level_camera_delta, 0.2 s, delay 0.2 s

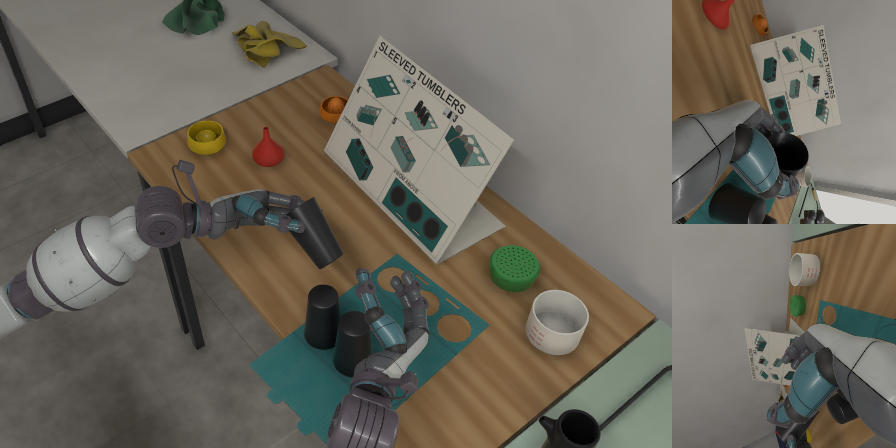R 80 898 706, -23 -33 91, 68 61 40, 79, tips 21 8 154, 30 108 154, 6 108 155. L -58 933 877, 94 -3 -34, -30 -52 -80, 62, tips 21 -15 153, 30 -98 155, 6 -98 155. Base. Camera 1125, 0 73 68, 100 0 0

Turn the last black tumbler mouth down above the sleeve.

R495492512509499509501t500500500i500500500m500500500 L530476479474499476485t501482498i500512499m500507499
